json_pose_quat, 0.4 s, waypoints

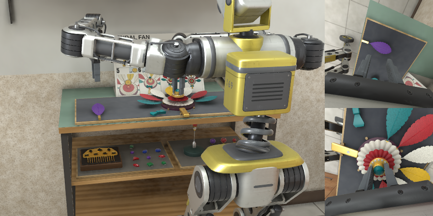R 461 93 77, 0 0 -100, 85 52 0, 27. L 424 432 163, 0 0 -100, 99 10 0, 40. Base. Camera -1064 510 561, 92 -21 -34, -22 -98 1
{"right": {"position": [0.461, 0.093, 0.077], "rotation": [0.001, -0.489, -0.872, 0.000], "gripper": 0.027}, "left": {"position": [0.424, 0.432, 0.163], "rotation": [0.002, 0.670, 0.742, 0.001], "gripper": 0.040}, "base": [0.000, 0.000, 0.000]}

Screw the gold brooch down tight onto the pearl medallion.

{"right": {"rotation": [0.001, -0.817, -0.577, -0.001], "gripper": 0.019}}
